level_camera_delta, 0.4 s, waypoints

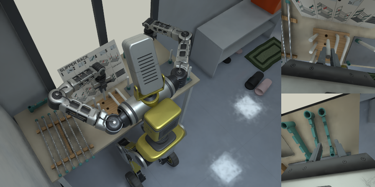R 56 1463 1332, 0 100 0, 81 0 59, 41. L -231 1379 894, 0 100 0, 84 0 55, 15. Base. Camera 1573, 0 85 53, 100 0 0

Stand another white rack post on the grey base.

R500500500 L551465495500524500485 B500500500
